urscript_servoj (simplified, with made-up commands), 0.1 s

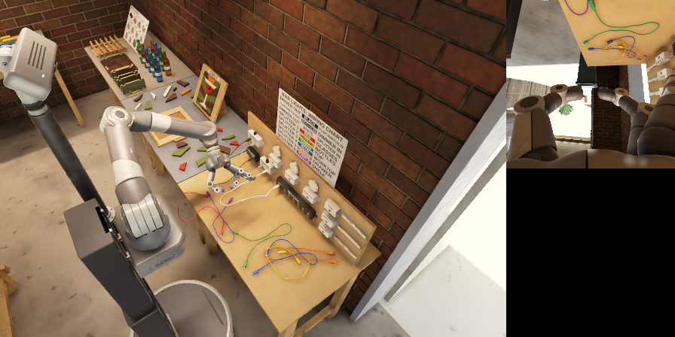R joints -85 71 -64 106 -2 81 0, 441 114 1122, -11 -76 -64, 99 -16 2, 24, tips 0 -25 158, 30 125 157, 0 22 160, -30 125 157. Torso joints 987. Base. Camera 19 -713 2280, 38 56 -74, 83 -56 0
servoj([-1.4847, 1.2315, -1.1095, 1.8559, -0.0421, 1.4115, -0.0025])
rq_move(215)
set_thumb([0.000, -0.025, 0.158])
set_index([0.030, 0.125, 0.157])
set_middle([0.000, 0.022, 0.160])
set_ring([-0.030, 0.125, 0.157])
set_torso([0.987])
set_base([0.000, 0.000, 0.0000])

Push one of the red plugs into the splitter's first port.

servoj([-1.4797, 1.2576, -1.0760, 1.9758, 0.2278, 1.1830, 0.1013])
rq_move(214)
set_index([0.030, 0.124, 0.156])
set_middle([0.000, 0.023, 0.160])
set_ring([-0.030, 0.124, 0.156])
